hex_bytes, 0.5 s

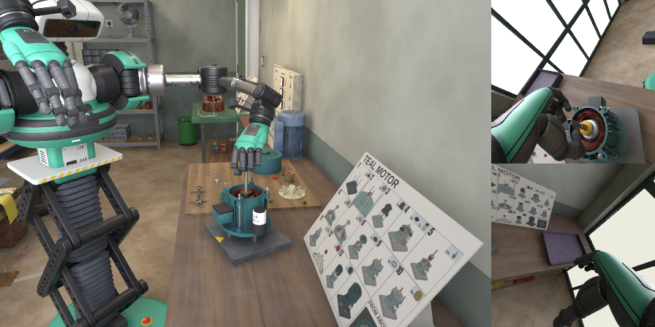R -311 115 552, 0 100 0, 80 0 -60, 96, tips 15 -12 123, 21 106 124, 4 106 125, -13 107 122, -28 104 102. L -1 338 827, 0 100 -2, 45 2 89, 23, tips 17 -21 106, 17 -73 107, 6 -43 77, -10 -40 66, -21 -39 59. Base. Camera 539, 0 35 94, 100 0 0

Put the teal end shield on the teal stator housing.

8008008008008008000008008008008008008008008008008008008008008008008008008008008008002277FD96C8E182B6898E37F858FA80800800800800800800800800800
